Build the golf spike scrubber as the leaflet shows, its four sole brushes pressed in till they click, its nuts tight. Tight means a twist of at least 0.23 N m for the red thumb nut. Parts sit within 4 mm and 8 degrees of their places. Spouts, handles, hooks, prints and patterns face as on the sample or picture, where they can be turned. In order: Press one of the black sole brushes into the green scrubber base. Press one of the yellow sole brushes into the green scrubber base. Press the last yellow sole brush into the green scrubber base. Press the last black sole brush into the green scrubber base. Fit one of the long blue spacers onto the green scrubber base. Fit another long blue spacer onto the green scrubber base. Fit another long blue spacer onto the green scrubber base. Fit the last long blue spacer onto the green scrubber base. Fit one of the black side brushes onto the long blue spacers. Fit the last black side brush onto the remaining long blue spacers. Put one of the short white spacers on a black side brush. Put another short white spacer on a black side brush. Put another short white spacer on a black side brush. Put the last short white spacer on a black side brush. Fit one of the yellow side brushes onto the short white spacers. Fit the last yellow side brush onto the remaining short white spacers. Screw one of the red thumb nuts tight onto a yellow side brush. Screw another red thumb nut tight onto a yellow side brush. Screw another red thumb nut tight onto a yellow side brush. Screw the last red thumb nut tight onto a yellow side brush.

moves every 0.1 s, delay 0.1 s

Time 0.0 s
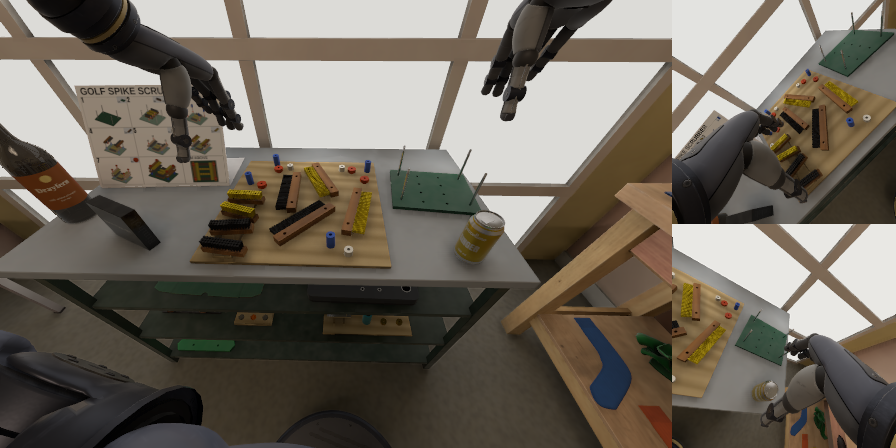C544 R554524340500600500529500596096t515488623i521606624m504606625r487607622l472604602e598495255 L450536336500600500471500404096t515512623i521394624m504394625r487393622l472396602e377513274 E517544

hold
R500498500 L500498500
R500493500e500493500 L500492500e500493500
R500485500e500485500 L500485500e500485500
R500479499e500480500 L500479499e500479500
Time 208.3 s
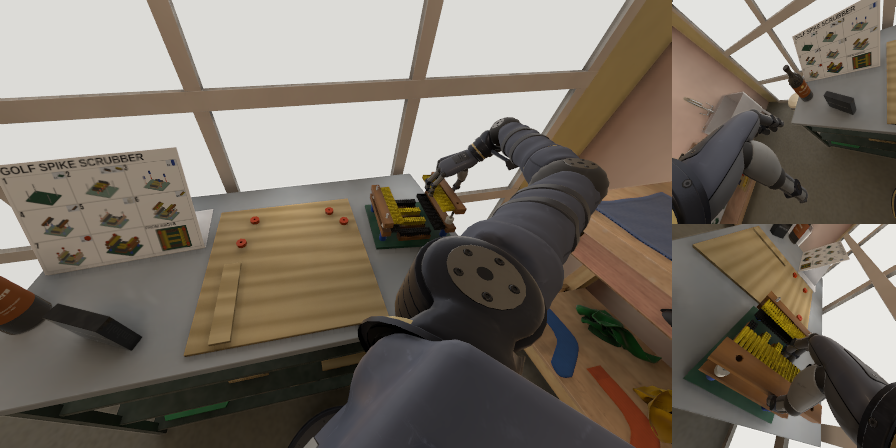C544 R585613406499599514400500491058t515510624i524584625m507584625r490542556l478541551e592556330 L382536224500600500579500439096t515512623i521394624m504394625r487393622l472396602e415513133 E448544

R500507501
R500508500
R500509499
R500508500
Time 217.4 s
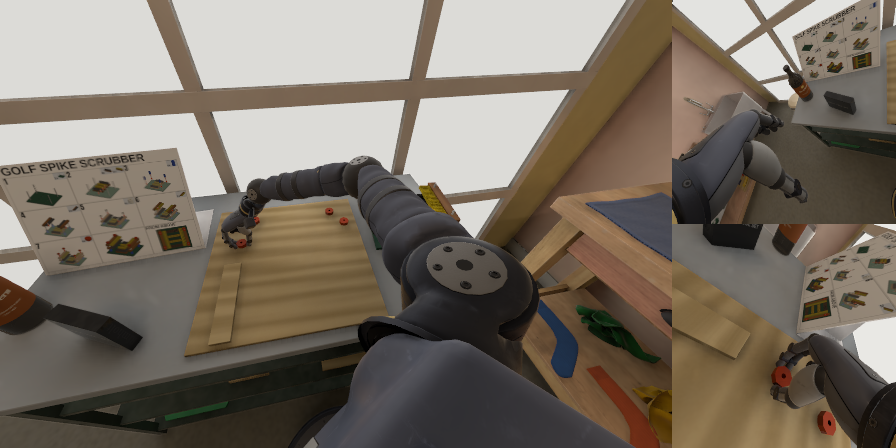C544 R418646376500600500400500490027t515525625i524567626m506567626r490540566l479539559e512570358 L382537224500600500579500439096t515512623i521394624m504394625r487393622l472396602e415513133 E448544

R500501500t501517495i499492498m499492497
R500499500r500500497l500500497
R502488500t501517496i499492498m500492497r500500497
R507476500t501516496r500500497l501501498
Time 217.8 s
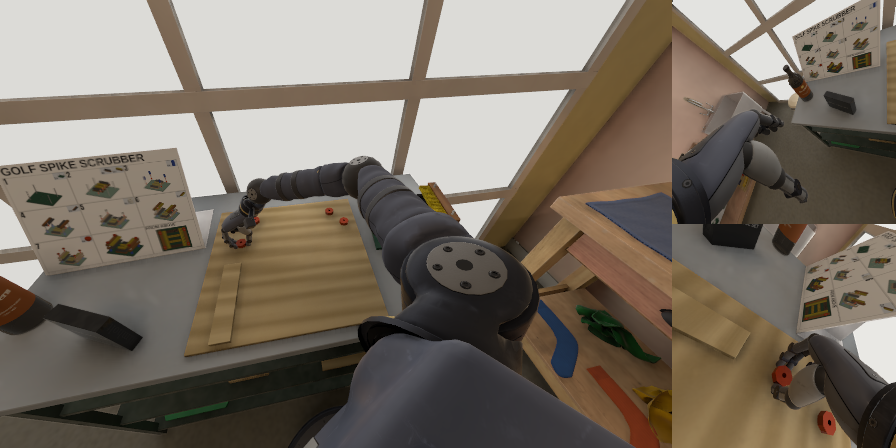C544 R418645376500600500400500490025t515527624i524566625m506567625r490540563l479540556e512570358 L382537224500600500579500439096t515512623i521394624m504394625r487393622l472396602e415513133 E448544

R524472501500499500500r500500497l501501498e528480507
R542474503
R552479504500499500500r500501497l500500498
R555483504499498500500
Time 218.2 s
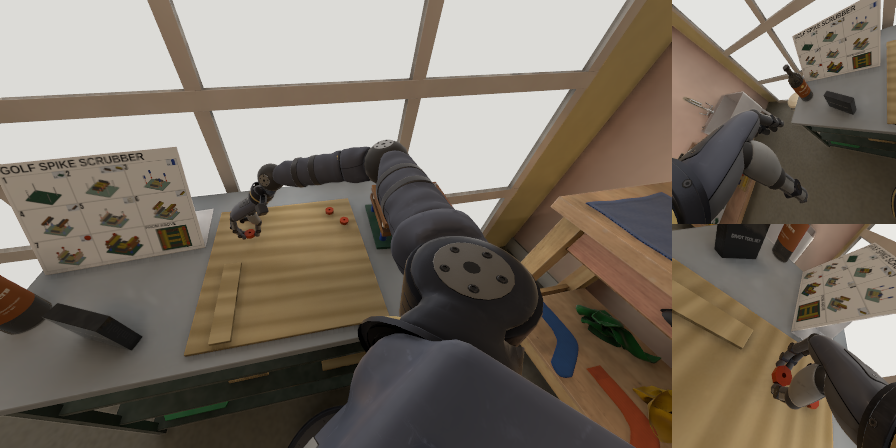C544 R431633377500600501401500489025t515527624i524566625m507567625r490540560l479541554e524563361 L382536224500600500579500439096t515512623i521394624m504394625r487393622l472396602e415513133 E448544

R556486504499498500500
R555486503r499501498l500501499
R555486503500498500500
R555486504
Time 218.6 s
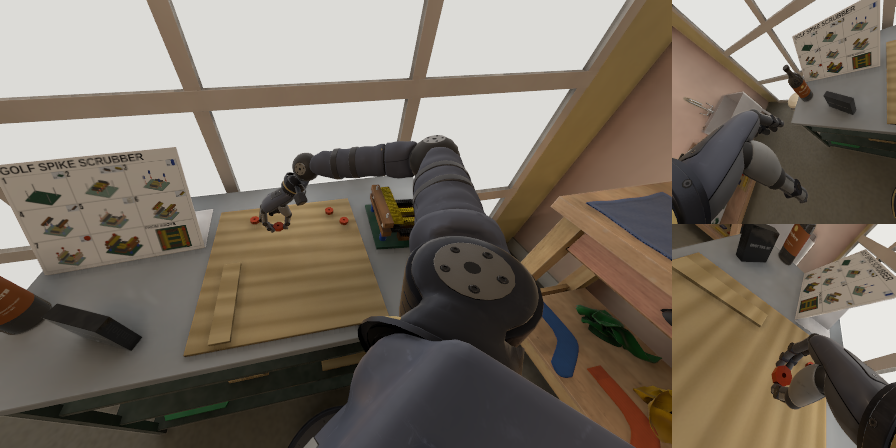C544 R455627379499600500401500487025t515527624i524566625m507567625r490541557l479541552e548559359 L382536224500600500579500439096t515512623i521394624m504394625r487393622l472396602e415513133 E448544

R556486504499498499500r500502499l500501499
R556486504499498499500
R555486504
R555486504500498500500
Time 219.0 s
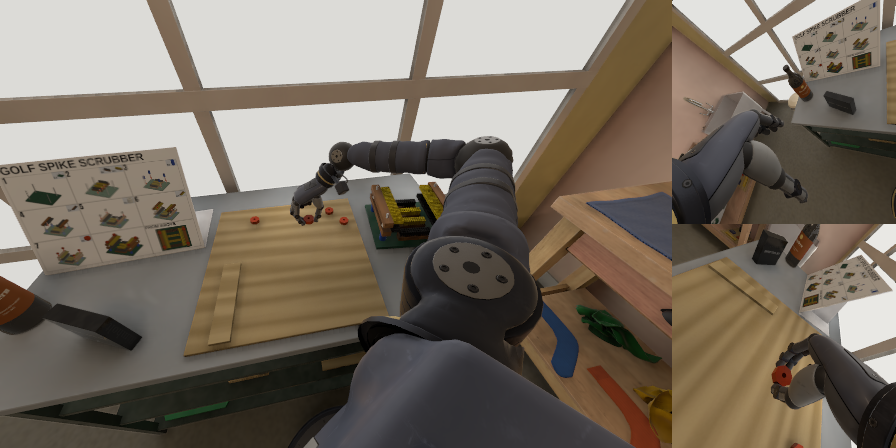C544 R479621380500600500401500484025t515527624i524566625m507567625r490543556l478542551e568556351 L382536224500600500579500439096t515512623i521394624m504394625r487393622l472396602e415513133 E448544

R555486503
R555486503499498499500e531498474 Le500500500
R555486504
R554486505500498500500
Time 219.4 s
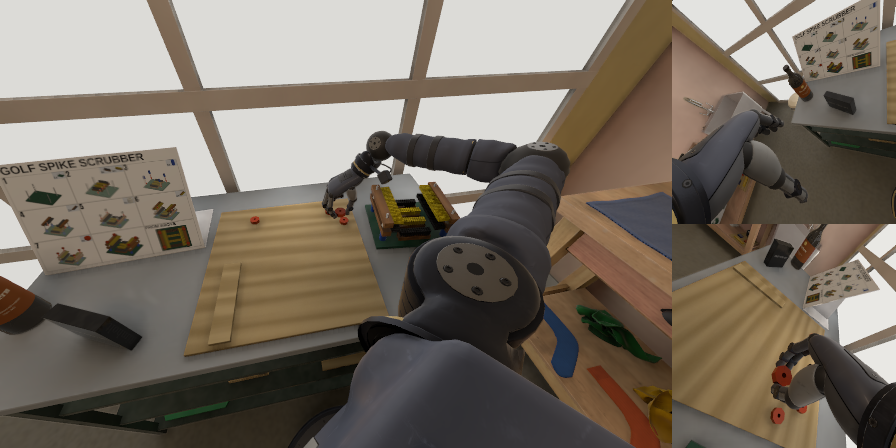C544 R503615382500600500402500482025t515527624i524566625m507567625r490543556l478542551e583554340 L382536224500600500579500439096t515512623i521394624m504394625r487393622l472396602e415513133 E448544

R556488504
R556490504500498499500
R556492504
R556495504499499500500
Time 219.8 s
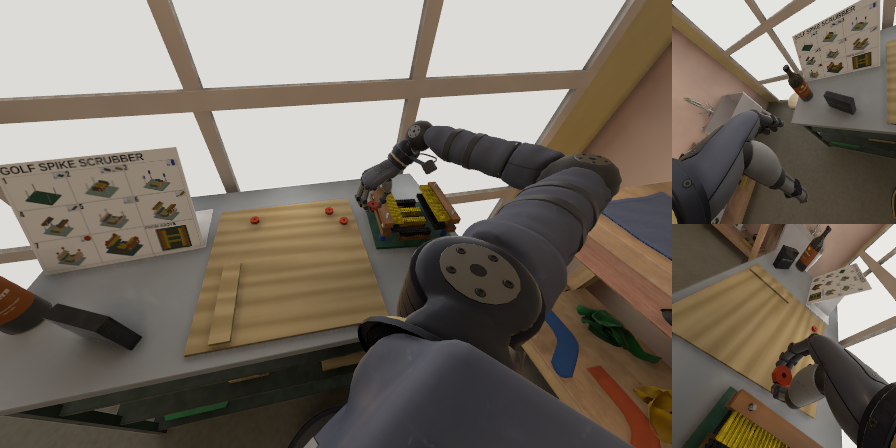C544 R528610384500600501402500479025t515527624i524566625m507567625r490543556l478542551e594554329 L382536224500600500579500439096t515512623i521394624m504394625r487393622l472396602e415513133 E448544

R556497504499498500500
R556498504
R556498504500498499500e507503491
R557498504
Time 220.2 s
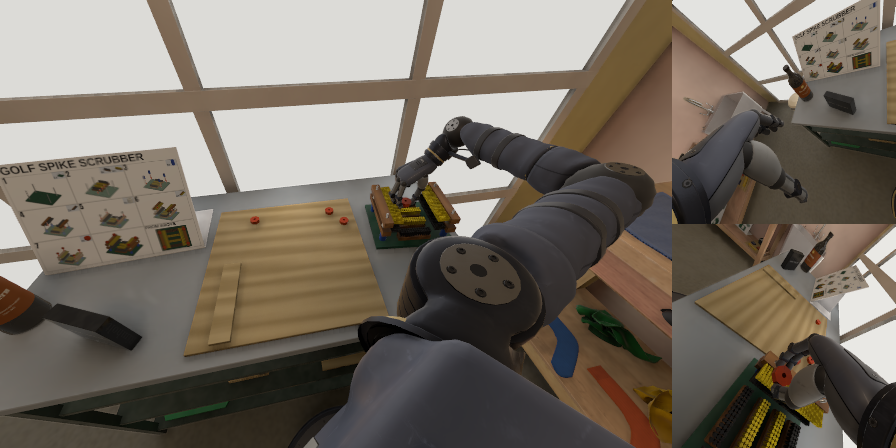C544 R553608385499600500403499477025t515527624i524566625m507567625r490543556l478542551e599553321 L382536224500600500579500439096t515512623i521394624m504394625r487393622l472396602e415513133 E448544

R557499504500498499500
R557499504
R556499504500498499500
R552501504
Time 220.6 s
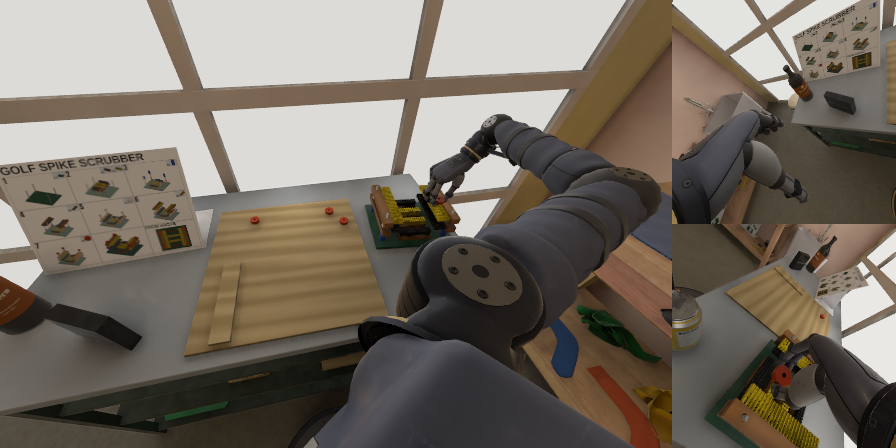C544 R578608387500600500403500475025t515527624i524566625m507567625r490543556l478542551e600554320 L382536224500600500579500439096t515512623i521394624m504394625r487393622l472396602e415513133 E448544

R535510503
R517518502
R505513501500499499500
hold
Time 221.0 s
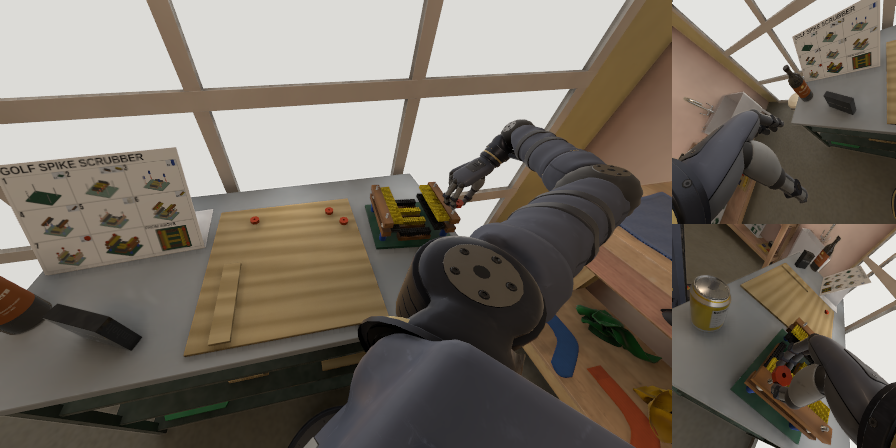C544 R591612388500600500404500474025t515527624i524566625m507567625r490543556l478542551e597555323 L382536224500600500579500439096t515512623i521394624m504394625r487393622l472396602e415513133 E448544

R499500500
hold
R500501500
R500503500
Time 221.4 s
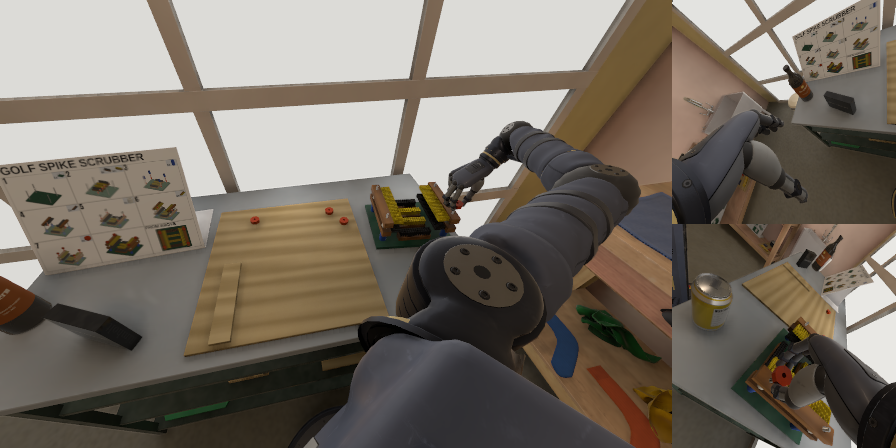C544 R591613388500600500404500473025t515527624i524566625m507567625r490543556l478542551e597555324 L382536224500600500579500439096t515512623i521394624m504394625r487393622l472396602e415513133 E448544

R501505500
R501506500
R500506500
R499507500
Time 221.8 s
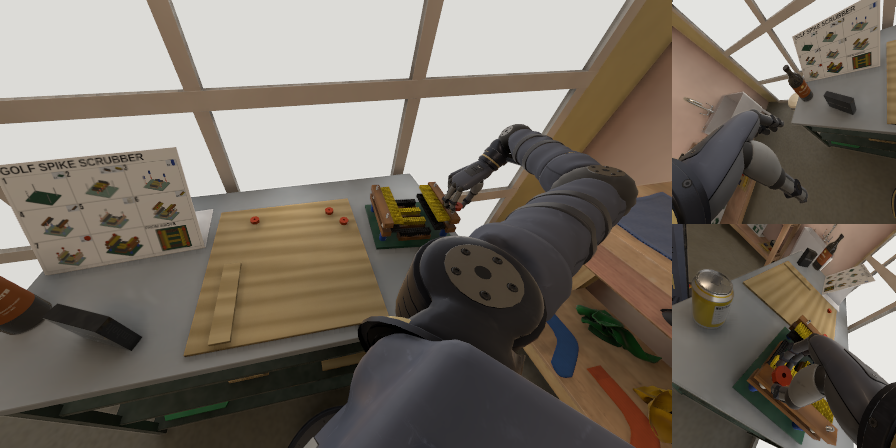C544 R591615388500600500404500473025t515527624i524566625m507567625r490543556l478542551e597556324 L382536224500600500579500439096t515512623i521394624m504394625r487393622l472396602e415513133 E448544

R500507500
hold
hold
hold
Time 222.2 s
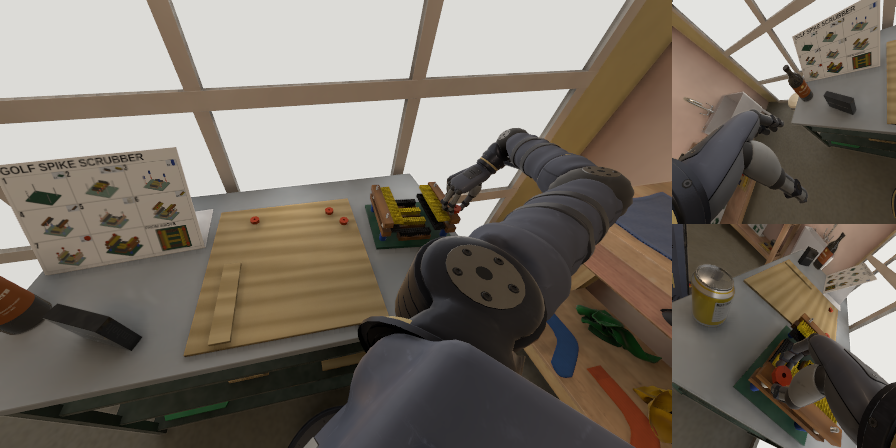C544 R591617388500600500404500473025t515527624i524566625m507567625r490543556l478542551e597557324 L382536224500600500579500439096t515512623i521394624m504394625r487393622l472396602e415513133 E448544

R500503499
R500505499500504500500
R500504500500521500500
R500502500500540500500
R501502500500550500500
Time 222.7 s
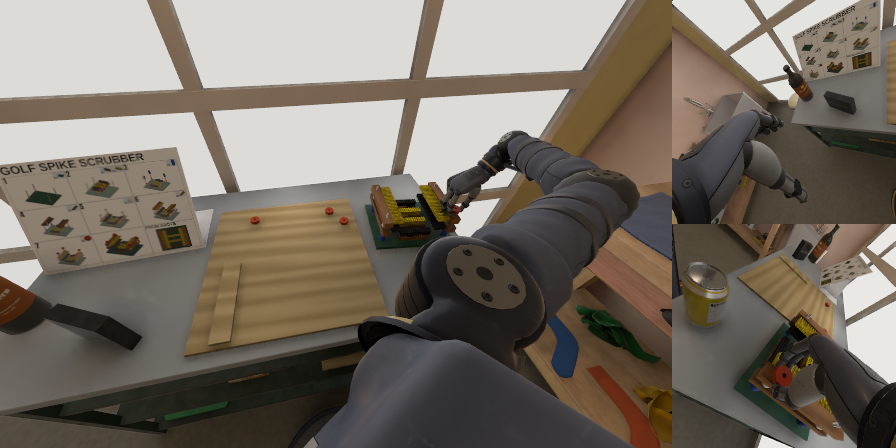C544 R591618388501600500401501486024t515526624i524565625m507567625r490543556l478542551e599557321 L382536224500600500579500439096t515512623i521394624m504394625r487393622l472396602e415513133 E448544

R501502500500548501500
R501502500501531501500
hold
R500502500500502500500
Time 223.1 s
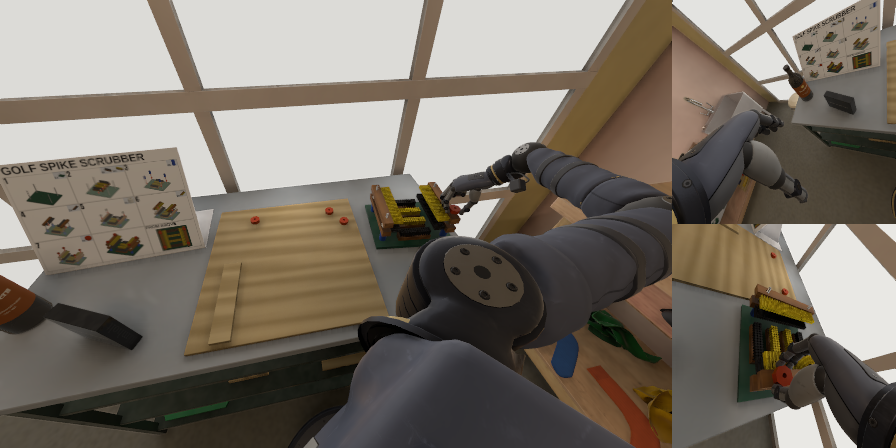C544 R591618388500600500411500546025t514527624i524565625m507567625r490543556l478542551e607556304 L382536224500600500579500439096t515512623i521394624m504394625r487393622l472396602e415513134 E448544

hold
R500501501t502512497i499494498m499494498
R497499502t501504499i500498499m500498499
R493497503t500499500i500501500m500501500
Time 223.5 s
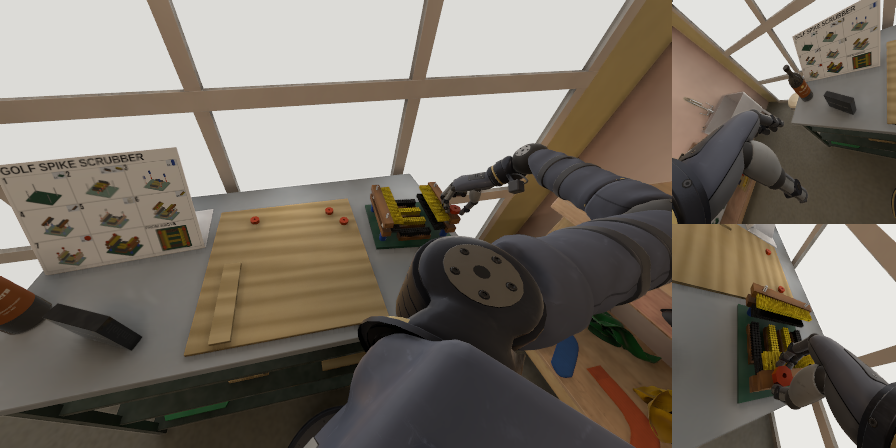C544 R591618388500600500412500547025t514526624i524565625m507567625r490543556l478542551e607556303 L382536224500600500579500439096t515512623i521394624m504394625r487393622l472396602e415513133 E448544

R486497499500497500500t500499500i500503500m500503500
R480498495500495500500t500499499i500505500m500505500
R477499496500494500500t501502499i500505500m500505500
R477499502500493500500t501503499i500507500m500505500r500498504l500498503
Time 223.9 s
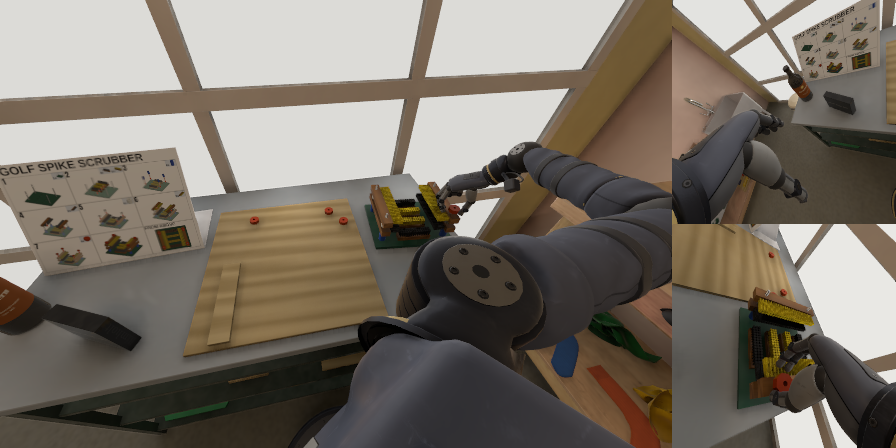C544 R586618387500600500410500545038t513516625i524568625m507570625r490543556l478542551e606555303 L382536224500600500579500439096t515512623i521394624m504394625r487393622l472396602e414513133 E448544

R482499511500493500500t500506499r500499503l501497505
R489500518500494500500t498507499r500498506l500499503
R499500520500494500500t495506499r500500504l501499505
R508501518500493500500r500500504
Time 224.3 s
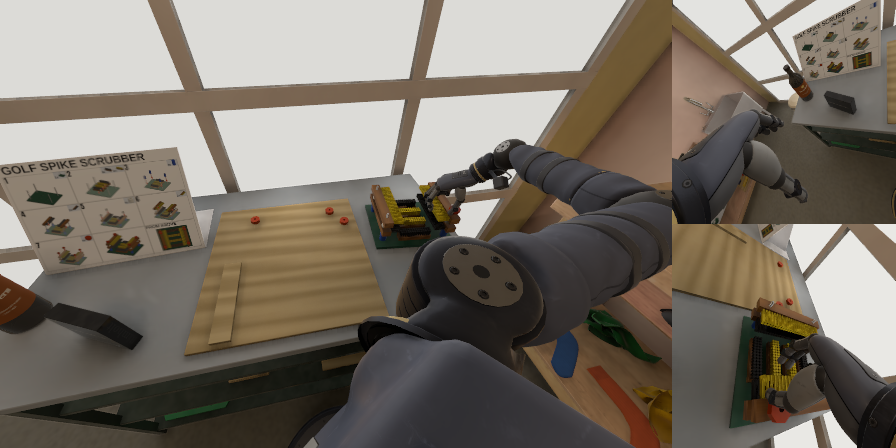C544 R580617390500600500407500536040t521519624i524574625m507574625r490541560l478540555e605555308 L382536224500600500579500439096t515512623i521394624m504394625r487393622l472396602e415513134 E448544

R516501510500493500500t493498500r500500502l501499504
R521501502500493500500t495496501r500500502l500500502
R520501493500494500500t497493501
R515501485500494500500t500492501r500499501
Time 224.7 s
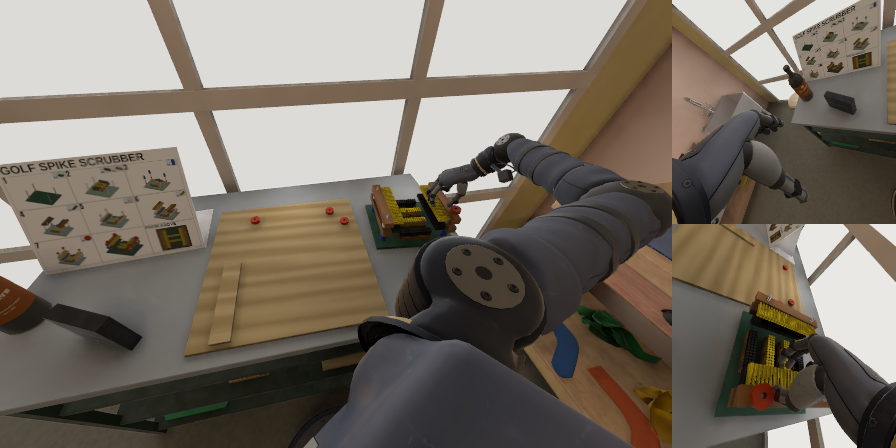C544 R585617395500600500404500527034t512525623i524575625m507575625r490541564l479539559e602557315 L382536224500600500579500439096t515512623i521394624m504394625r487393622l472396602e415513133 E448544

R507500480500494500500t502493501r500499501 L500500499
R498500479500493500500t506495501
R490500481500493500500t508499501r500500501e506494488
R483500487500494500500t508502501e503496492
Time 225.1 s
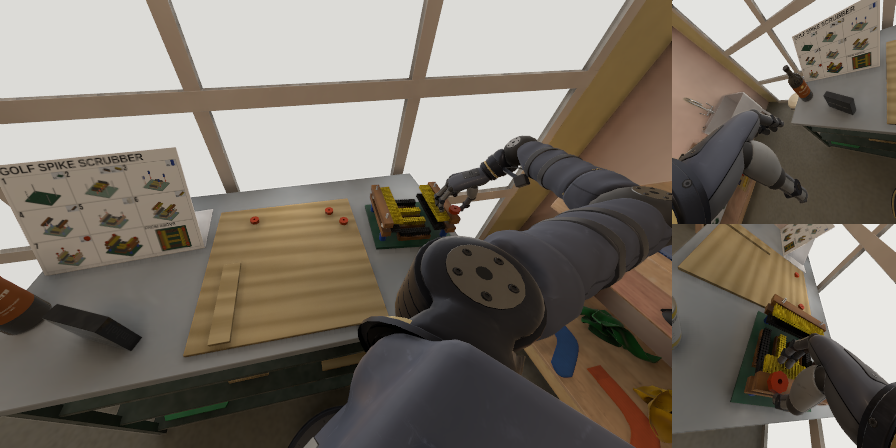C544 R588618388500600500402500517045t509515624i524575625m507575625r490540565l479539560e604557311 L382536224500600500579500439096t515512623i521394624m504394625r487393622l472396602e415513133 E448544

R480500496500494500500t506505500e500498500 L499500500
R480500505500494501500t504507500e496499511
R485501512499494501500t500508499e492501519
R493501517500493500500t497507499e490503522
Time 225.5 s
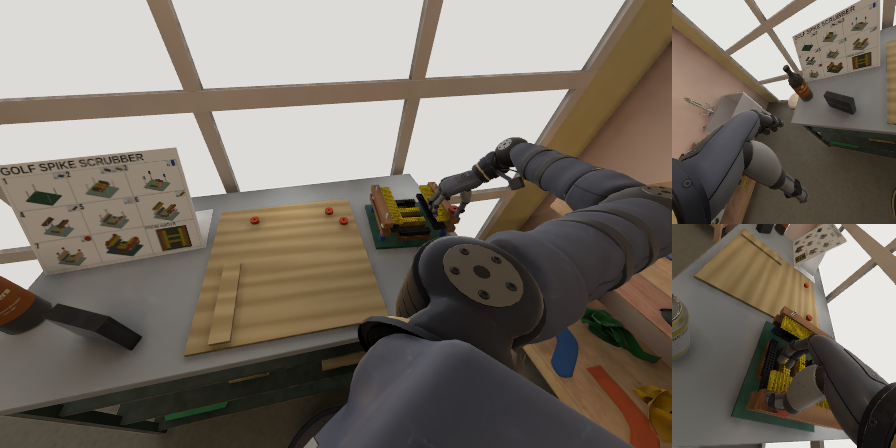C544 R581618385500600500400500508045t520514625i524575625m507575625r490540566l479539560e604556311 L382536224500600500579500439096t515512623i521394624m504394625r487393622l472396602e415513134 E448544

R502501519501493500500t493505499
R511501517500494500500t492500500
R518501510500494500500t492495501
R521502501500493500500t495493501
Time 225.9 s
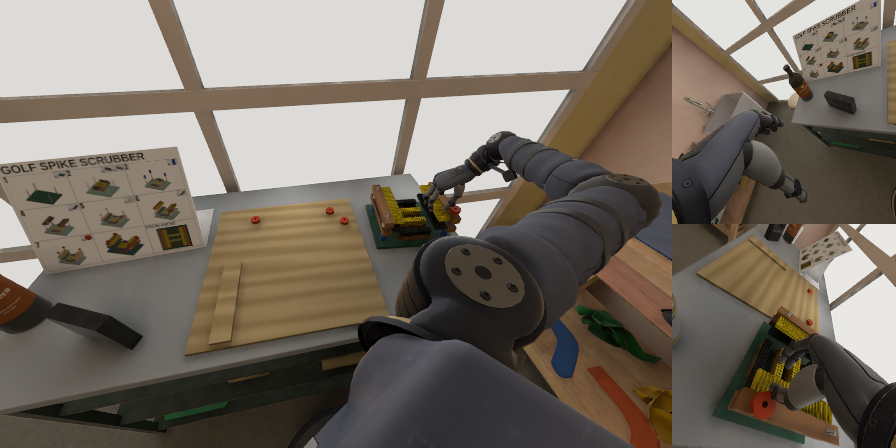C544 R581617392500600500400500499033t517527623i524575625m507575625r490540566l479539560e600556320 L382536224500600500579500439096t515512623i521394624m504394625r487393622l472396602e416513133 E448544

R520501490500494500500t498491501
R515500483500494500500t501491501
R506500479500494499500
R497500478500494500500t508497501
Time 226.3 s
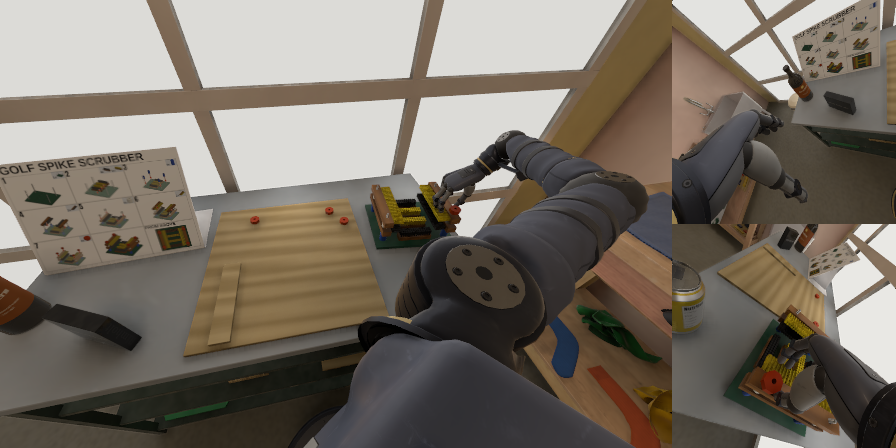C544 R588618389500600500401500489042t507518624i524575625m507575625r490540566l479539560e599557320 L382536224500600500579500439096t515512623i521394624m504394625r487393622l472396602e415513133 E448544

R489500483499494500500t508502501
R483500489499494500500t508505501
R481500499500494500500t505508500
R482500507500494501500t501510500
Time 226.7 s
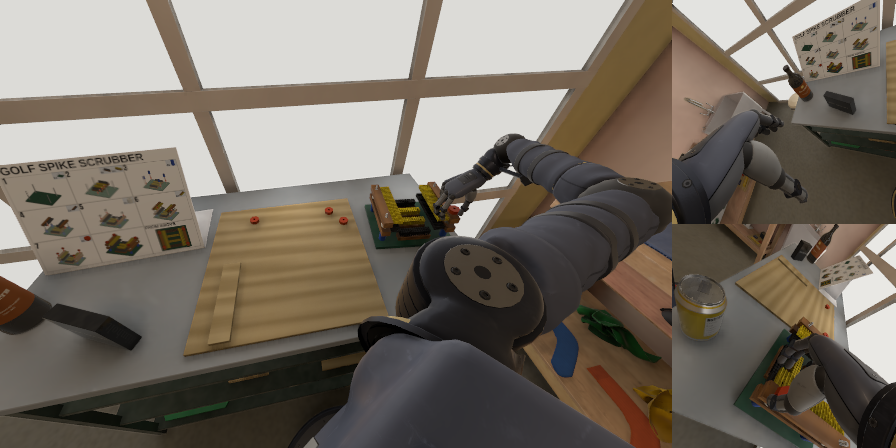C544 R584618383501600500402500480049t517511625i524575625m507575625r490540566l479539560e602556315 L382536224500600500579500439096t515512623i521394624m504394625r487393622l472396602e415513134 E448544

R487501514500493501500t498508499
R494501518500493500500t494506499
R504501519500494500500t492501500
R513502516500494500500t491496500
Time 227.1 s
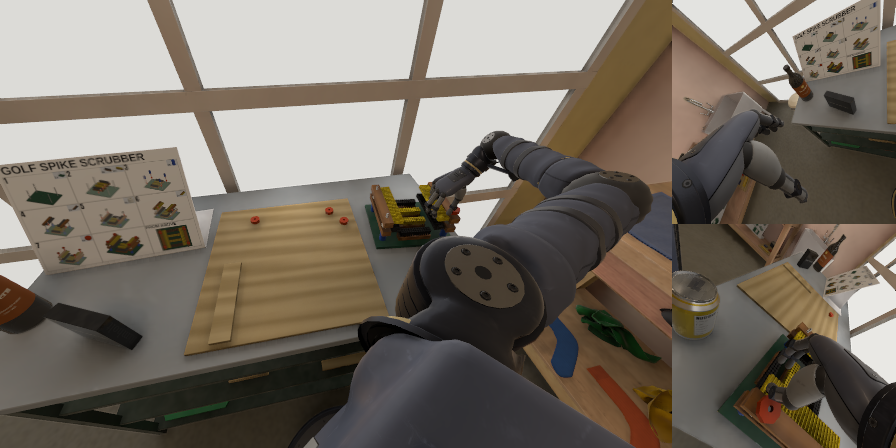C544 R579618387500600500404500471034t522526624i524575625m507575625r490540566l479539560e599556322 L382536224500600500579500439096t515512623i521394624m504394625r487393622l472396602e415513134 E448544

R520502507500493500500t493492501
R522501498500493500500t496490501
R519500489500494500500t499491501
R515500483500495500500t504492501
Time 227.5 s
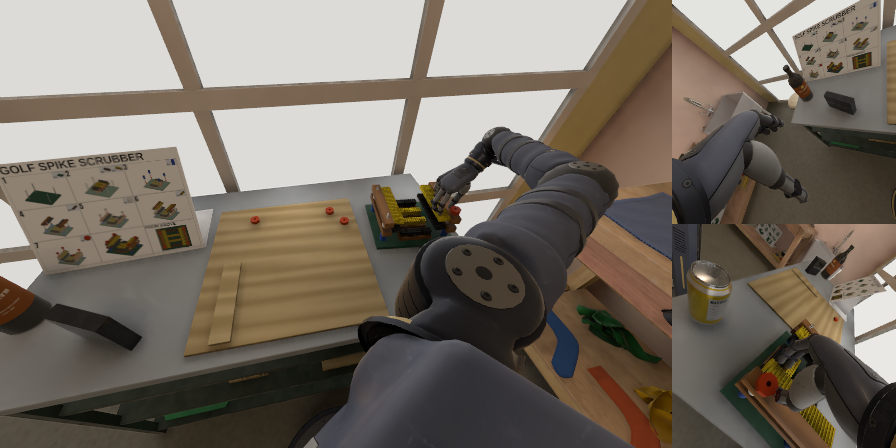C544 R586618390500600500408500462036t509523624i524575625m507575625r490540566l479539560e594556327 L382536224500600500579500439096t515512623i521394624m504394625r487393622l472396602e415513133 E448544

R514500487500497499500t508495501
R512500495t510499501
R505500504500500500500t507502500
R498500510t502503500
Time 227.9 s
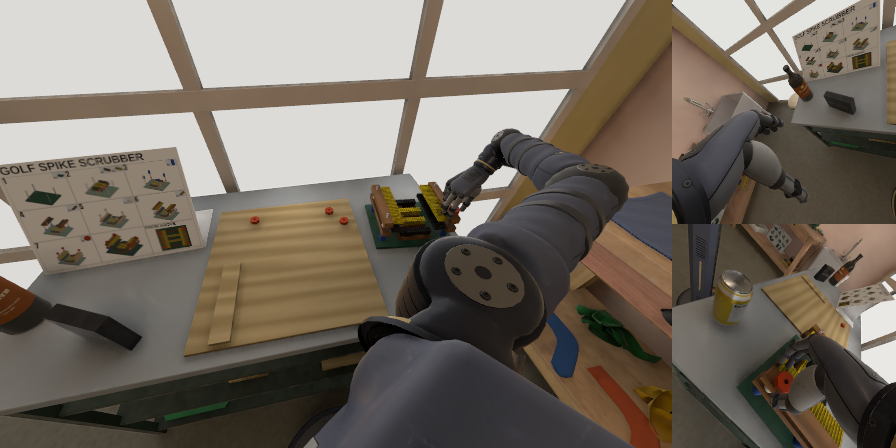C544 R591618386500600500410500457045t514515625i524575625m507575625r490540566l479539560e596556326 L382536224500600500579500439096t515512623i521394624m504394625r487393622l472396602e415513133 E448544

R497500508t500503500
hold
hold
Rt499501500
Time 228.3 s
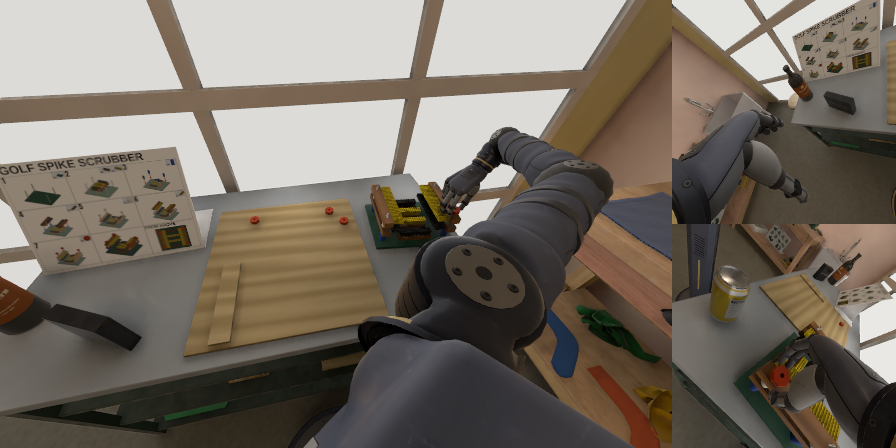C544 R591618388500600500410500457042t516518625i524575625m507575625r490540566l479539560e594556328 L382536224500600500579500439096t515512623i521394624m504394625r487393622l472396602e415513133 E448544

hold
hold
R500501501500502500500t500508500i500493501m500492501
R501501500500505500500t500512500i500489501m500489501
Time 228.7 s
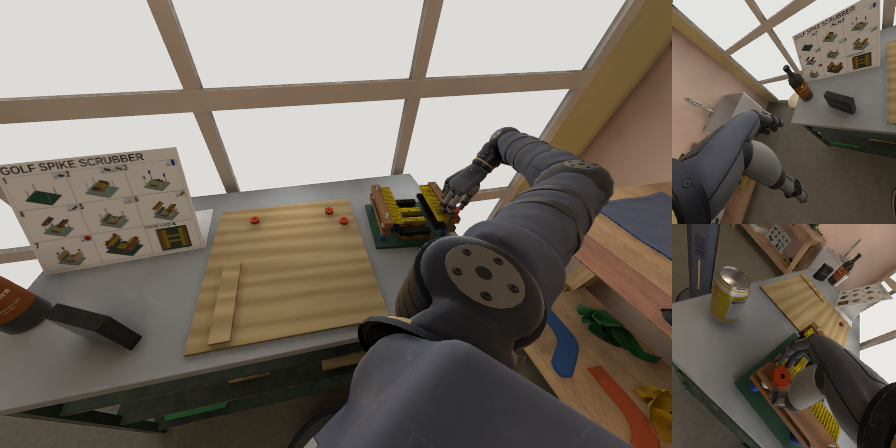C544 R591618388500600500410500457041t515519625i524575625m507575625r490540566l479539560e593557329 L382536224500600500579500439096t515512623i521394624m504394625r487393622l472396602e415513133 E448544

R501500499500509500500t500505500i500494500m500495500
R500499499500514500500t501507498i499498498m500499498r500500499l500500499
R500499500500524500500t502517495i498495497m499494496r500500497l500500497
R500499500500534500500t503519494i498494498m499492496l501500497
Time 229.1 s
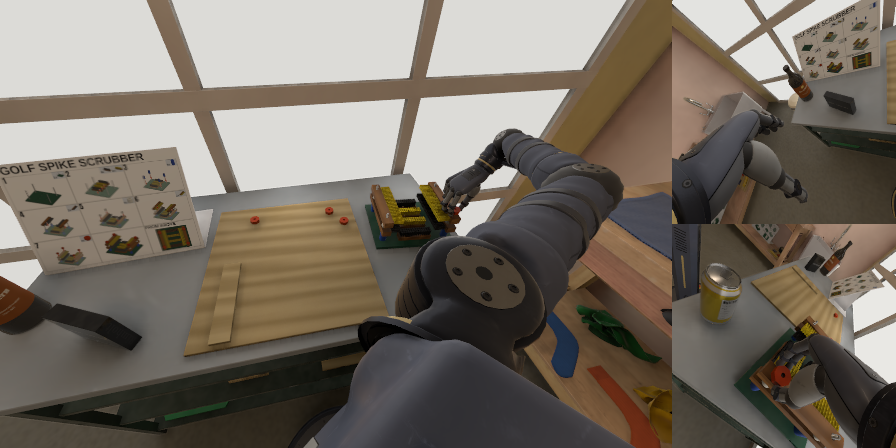C544 R591618388500600500405500469028t514525625i524567625m507568626r490540566l479539559e596557326 L382536224500600500579500439096t515512623i521394624m504394625r487393622l472396602e415513133 E448544

R499499500501538500500t504519494i499492498m499491496r500500497
R499499500501539501500t504521493i499490497m500489496r500500497l501501498
R499498500501540501500t504523492i498489497m500488496l501500498
R499498501500540500500r500500497l500500498e513487463
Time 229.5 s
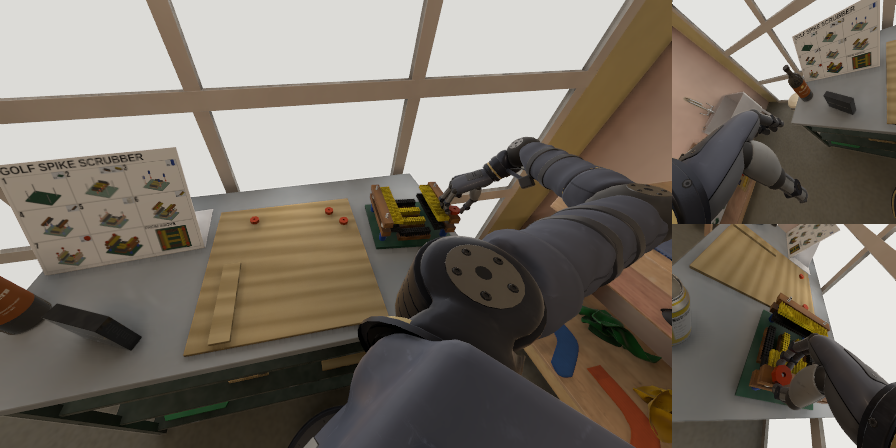C544 R591619388500600500403500522025t514528624i524567625m506568624r490540562l479540556e604557311 L382536224500600500579500439096t515512623i521394624m504394625r487393622l472396602e415513133 E448544

R499498501500540500500t505524492i498489497m499487495l500500498
R500499501501540500500r500501497l500500498
R500499501501540500500e501464482
R501498502501539500500t509525491m499486495r500501498l500501498
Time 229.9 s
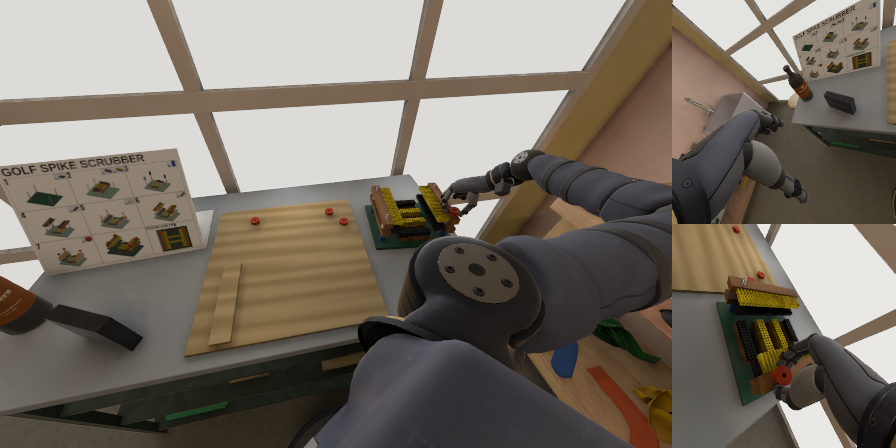C544 R591620388500600499432501573024t511528624i524566624m507568625r490540559l479540553e608551297 L382537224500600500579500439096t515512623i521394624m504394625r487393622l472396602e415513133 E448544

R501498502501535500500
R502499502501530500500t511525492r499501498e484450514
R502498501501526500500e478453522
R502499501500516500500t513525492r499501499l500501499
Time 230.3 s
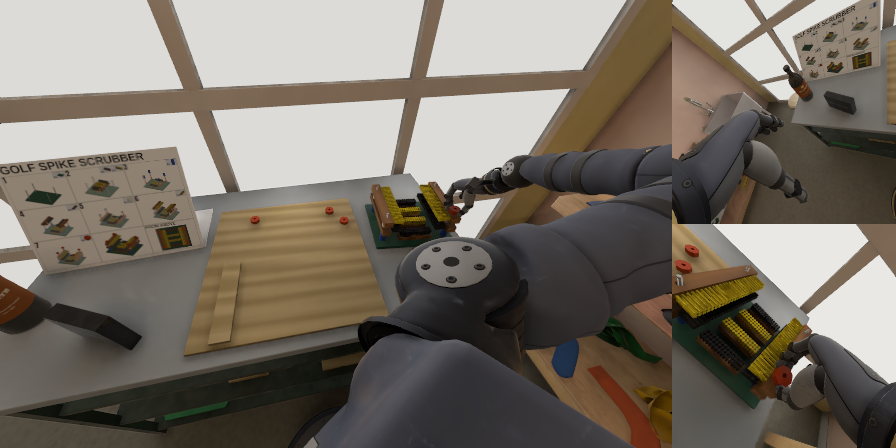C544 R591619388500600500476501597024t509528623i524565624m507568625r490542557l479541552e604529298 L382536224500600500579500439096t515512623i521394624m504394625r487393622l472396602e415513133 E448544

R502499501500507500500
Rt516525491r500501500
hold
R503498501500502500500t518529489i497489497m499484494
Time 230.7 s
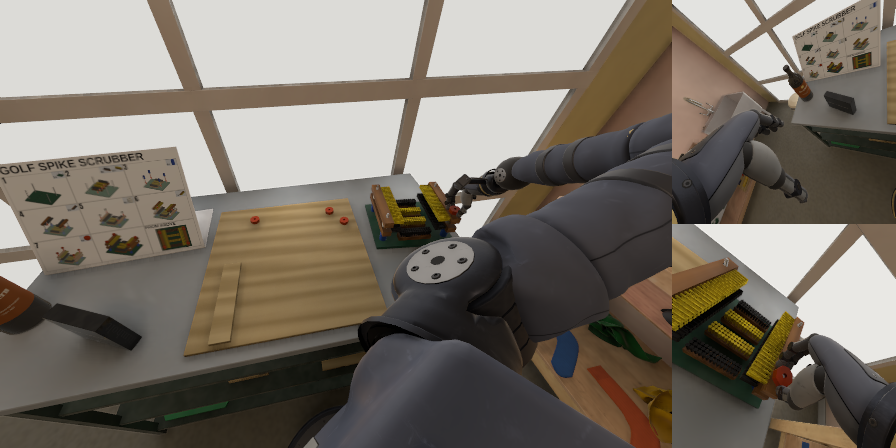C544 R591618388500600500489500599023t507528623i525565624m507568625r490542556l478542551e600521302 L382536224500600500579500439096t515512623i521394624m504394625r487393622l472396602e415513133 E448544

R503498501500506500500t518531488i497487496m499483493
R503498501500511500500t519532487
R502498501500512500500
R501498501500512499500i496486495e454464542
